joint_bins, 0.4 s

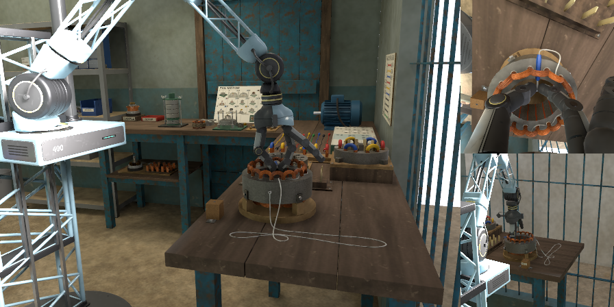R joints -20 38 -1 99 1 39 -4, 728 255 126, 7 2 -100, 92 39 8, 0, tips 0 -13 176, 30 125 157, 0 11 178, -30 124 157. Torso joints 497. Base. Camera 1075 -780 406, -42 88 -22, 90 43 -3

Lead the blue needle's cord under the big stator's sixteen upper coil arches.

137 128 128 127 129 131 122 0 128 132 127 128 119 135 128 124 127 128 120 134 128 128 128 128
